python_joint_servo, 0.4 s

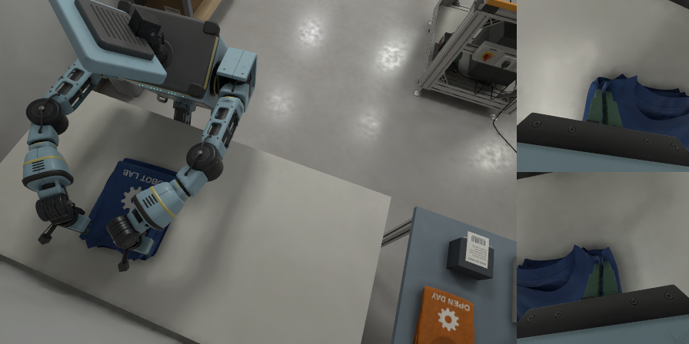R joints 123 11 -101 50 -85 80 38, 683 -127 73, 10 -1 -100, -1 -100 1, 5. L joints 123 5 -103 42 -81 80 35, 688 98 72, 8 -1 -100, -1 -100 1, 5. Torso joints 366. Base. Camera 779 500 1159, -42 -8 -91, -28 96 4
right.servo_j([2.147, 0.196, -1.769, 0.867, -1.478, 1.394, 0.672])
right.gripper.move(0.005)
left.servo_j([2.144, 0.094, -1.797, 0.735, -1.415, 1.390, 0.617])
left.gripper.move(0.005)
torso.move(0.366)
base.move(0.000, 0.000, 0.000)

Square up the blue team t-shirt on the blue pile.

right.servo_j([2.144, 0.200, -1.768, 0.850, -1.478, 1.395, 0.652])
right.gripper.move(0.020)
left.servo_j([2.142, 0.100, -1.795, 0.722, -1.415, 1.391, 0.598])
left.gripper.move(0.020)
